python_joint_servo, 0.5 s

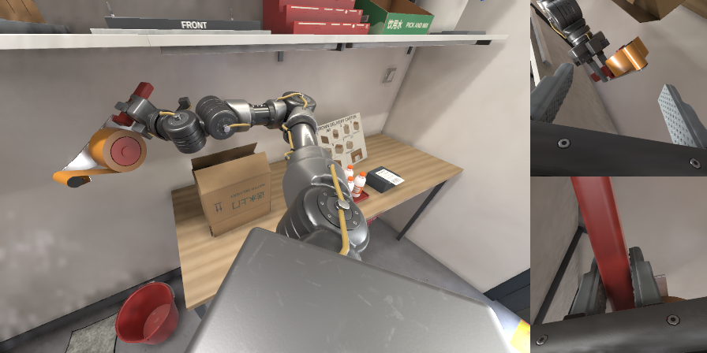R joints 108 74 -95 132 -19 -63 -15, 596 -395 502, 99 -11 8, 1 -54 -84, 22. L joints 85 16 -48 70 -69 36 98, 578 -38 464, -23 -95 -22, 76 -3 -65, 84. Torso joints 752. Base. Head -68 38. Camera 84 -81 660, 29 -73 -61, -93 -37 0
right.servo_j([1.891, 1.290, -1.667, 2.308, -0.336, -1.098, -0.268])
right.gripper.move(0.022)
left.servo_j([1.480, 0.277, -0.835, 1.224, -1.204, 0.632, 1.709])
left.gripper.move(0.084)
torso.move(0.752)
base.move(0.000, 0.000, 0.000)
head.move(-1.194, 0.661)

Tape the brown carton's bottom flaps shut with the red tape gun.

right.servo_j([1.898, 1.290, -1.666, 2.313, -0.352, -1.101, -0.247])
right.gripper.move(0.000)
left.servo_j([1.477, 0.280, -0.829, 1.236, -1.203, 0.626, 1.716])
base.move(0.000, 0.000, -0.304)
